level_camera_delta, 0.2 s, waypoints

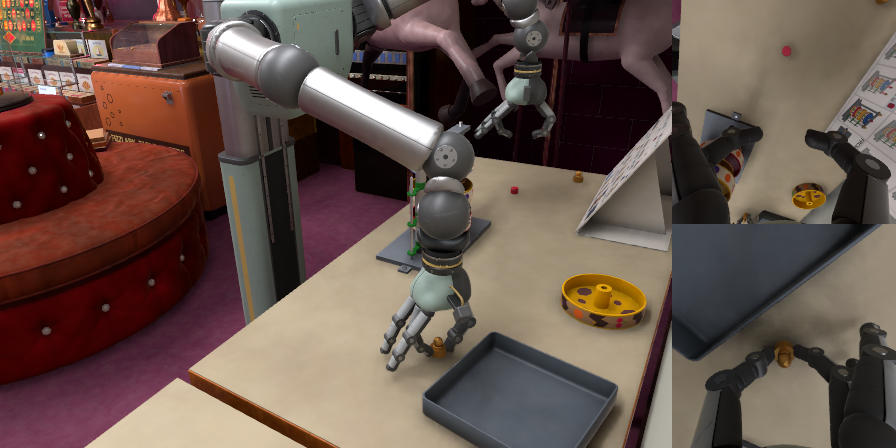R 131 562 702, -1 100 -1, -97 -1 -25, 17, tips 0 -18 144, 23 88 140, 0 17 146, -23 82 143. L 427 403 1273, 0 100 0, 97 0 -26, 43, tips 0 31 129, 23 -102 129, 0 -30 131, -23 -103 129. Base. Camera 1385, -3 43 90, 100 6 0

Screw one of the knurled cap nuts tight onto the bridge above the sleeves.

R501478503500497500485t500515494i500496502m500476489r500497502 L500500500t500500500i500500500m500500500r500500500 B500500500
